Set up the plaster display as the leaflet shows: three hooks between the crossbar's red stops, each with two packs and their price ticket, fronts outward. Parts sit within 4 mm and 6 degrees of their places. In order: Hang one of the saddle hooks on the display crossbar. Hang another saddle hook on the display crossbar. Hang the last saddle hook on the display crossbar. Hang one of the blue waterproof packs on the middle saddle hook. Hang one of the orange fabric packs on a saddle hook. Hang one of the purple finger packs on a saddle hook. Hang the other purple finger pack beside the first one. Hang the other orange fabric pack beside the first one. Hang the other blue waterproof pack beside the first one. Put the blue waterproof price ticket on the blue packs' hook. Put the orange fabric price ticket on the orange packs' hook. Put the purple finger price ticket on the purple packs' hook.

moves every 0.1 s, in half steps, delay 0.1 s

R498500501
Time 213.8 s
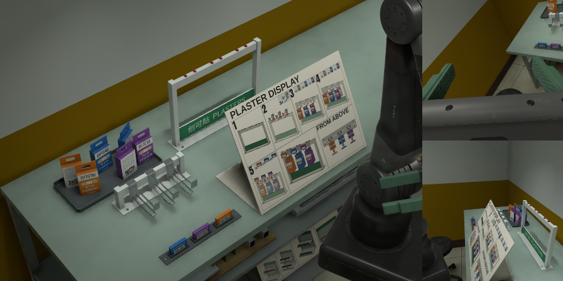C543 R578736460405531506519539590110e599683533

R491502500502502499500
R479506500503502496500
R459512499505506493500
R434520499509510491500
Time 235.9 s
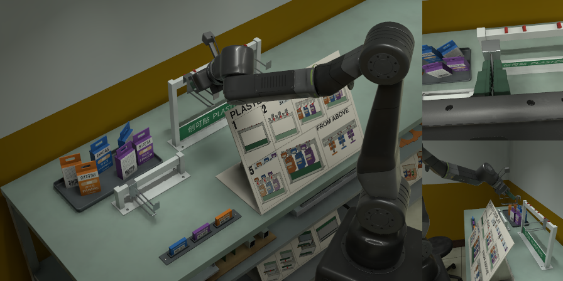C543 R489778606454569556577501564003e590705531

R571498600
R560498583
R546500566
R529502541
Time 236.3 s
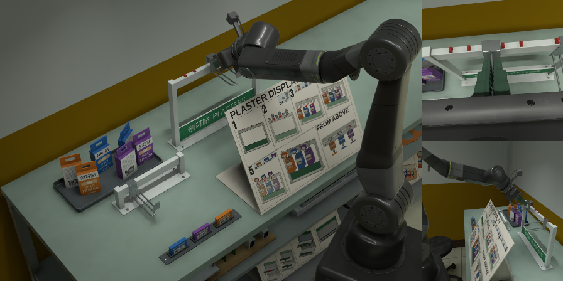C543 R504778627454569556577501564003e592705534

R516506521
R508506507
R503502501
hold
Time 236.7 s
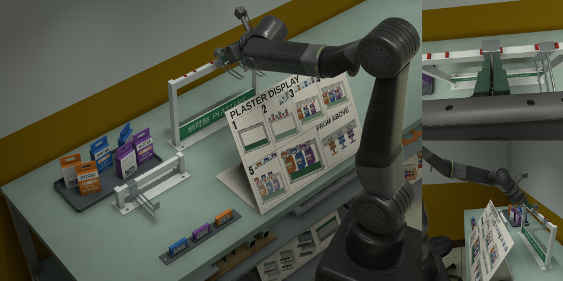C543 R508779634454569556577500563003e591705536

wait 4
R501500497
hold
hold
hold
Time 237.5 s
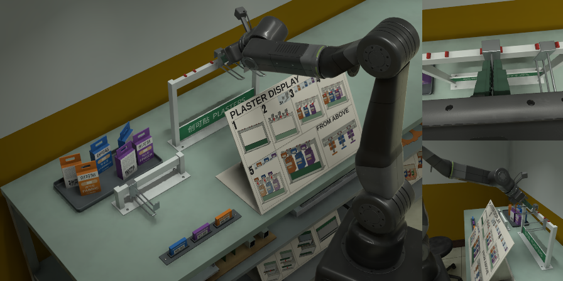C543 R508779633454569556577500563003e591705536

R495506503
R492514506
R491520509
R493520508
R496520505
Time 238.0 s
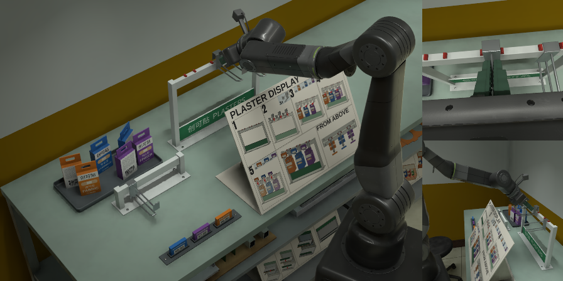C543 R507782635454569556577500563003e589706538

R500518500
R501518497
R501516497
R501516497
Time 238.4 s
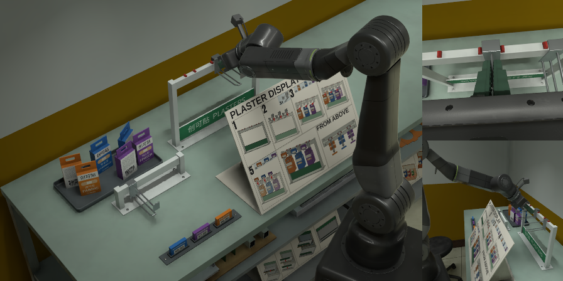C543 R506786636454569556577500563003e586706540

R502512499499500498500
R502506499
R501502497
hold
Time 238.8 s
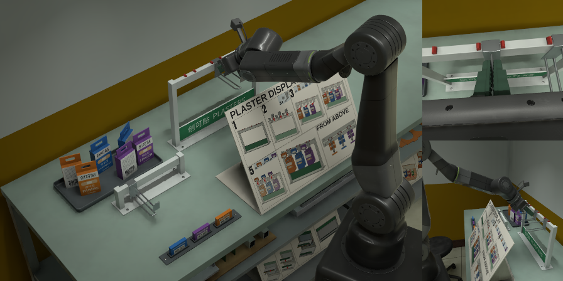C543 R506789636455569556577500563003e585706541

hold
R501500497498500501521
hold
hold
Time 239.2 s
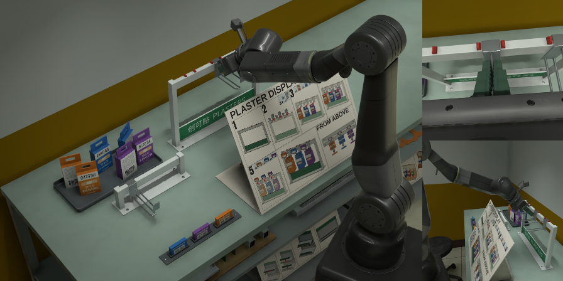C543 R506789635454569556577500563003e585706541

hold
hold
R502498499
hold
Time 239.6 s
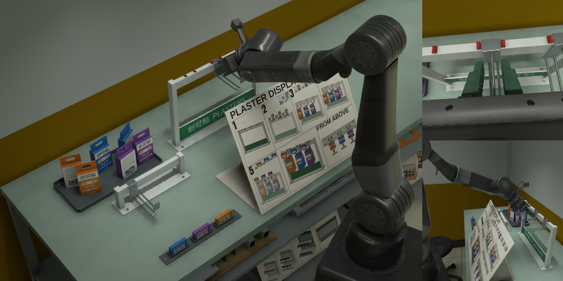C543 R506790635454569555577500563024e585706541

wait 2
R501486497
R502474495
R498468488
R490470476
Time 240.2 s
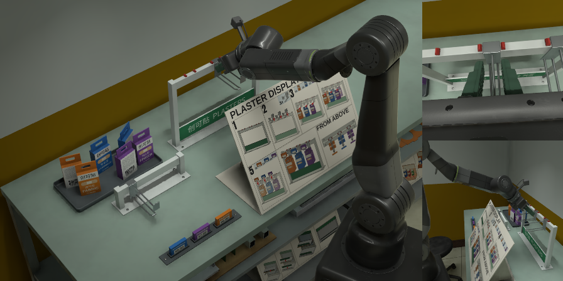C543 R506787635454569556577500563024e587706540

R473476453
R453484432
R435496412503500501500
R422506401
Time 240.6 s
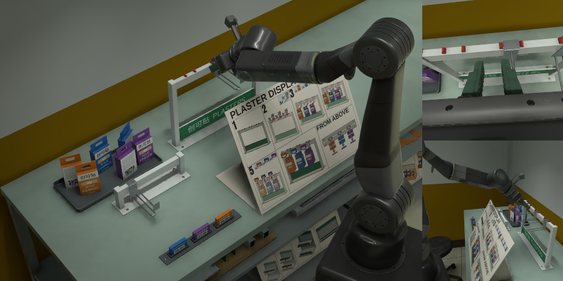C543 R500782626454569556577500563024e589705536

R417512395
R415516396
R416522397501498502500
R419528398
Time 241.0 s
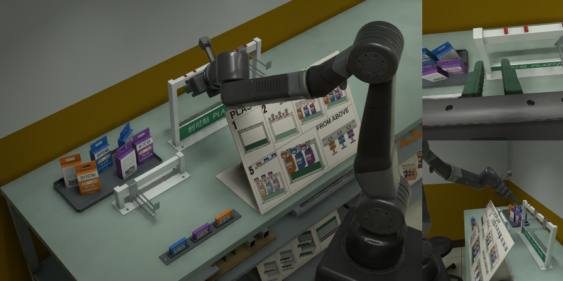C543 R483784604454569557578499563024e583706533

R423538398501500502500
R428548398502500504500
R434562401
R443572406
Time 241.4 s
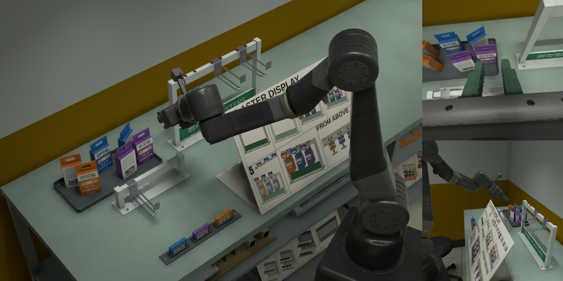C543 R466792582454567558578499563024e571709530

R448578410
R455580415501498502500
R464572428
R474558446
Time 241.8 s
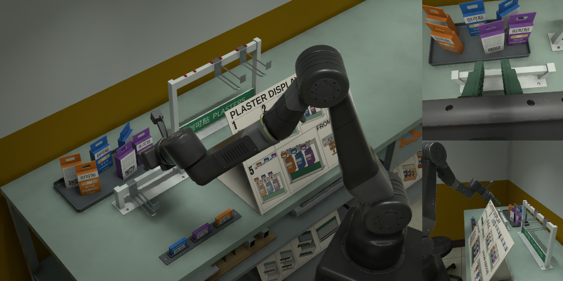C543 R454808562453566558578499563024e555716524

R484540466
R492524481
R499510494
hold
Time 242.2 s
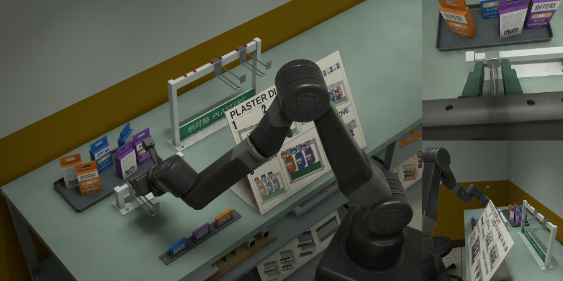C543 R450818553452566558577500563024e546720521

hold
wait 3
R504496503
hold
R504498503
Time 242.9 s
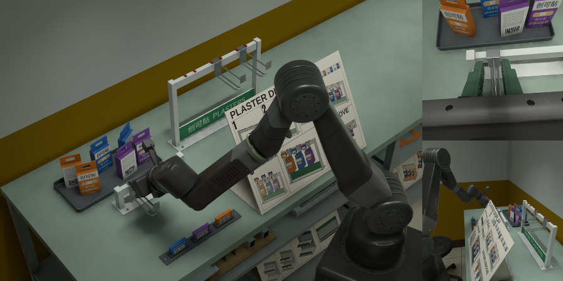C543 R450819553452566558577500564024e546720521

hold
hold
R501510502
R498526505
R496540509
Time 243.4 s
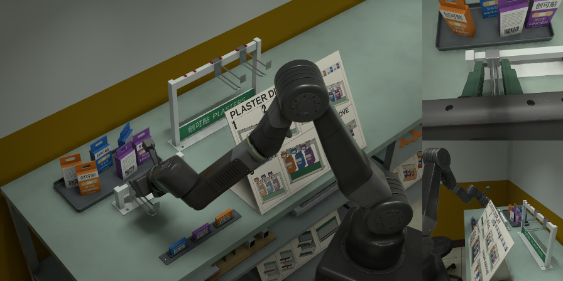C543 R450819554452566558577500564024e546721521

R496544509
R498538508
R497528506
R500516504
